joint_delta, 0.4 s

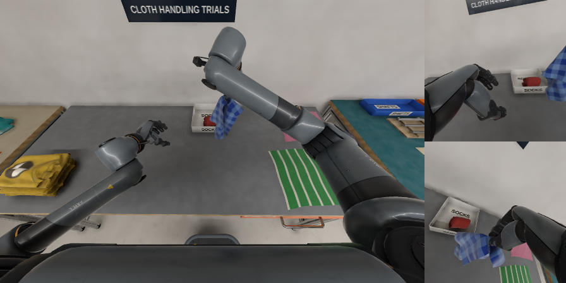R joints 61 31 -45 102 31 -110 77, 620 -61 1131, -1 0 -100, 94 -35 -1, 0, tips 15 38 124, 24 51 125, 6 51 126, -13 48 121. L joints -8 59 -23 139 3 -53 92, 502 195 1017, 37 -43 -83, -91 -36 -22, 55, tips 17 -11 123, 27 -83 125, 6 -83 125, -16 -82 121. Torso joints 713. Base. Head 0 52. Camera 125 0 1460, 62 0 -79, 0 -100 0

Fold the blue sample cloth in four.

R542433464444486452590500t507541479i498478489m500485492r500500500 L485358433474280461596501t500500500i500500500m500501500r500500500 T501 B500500500 E500500
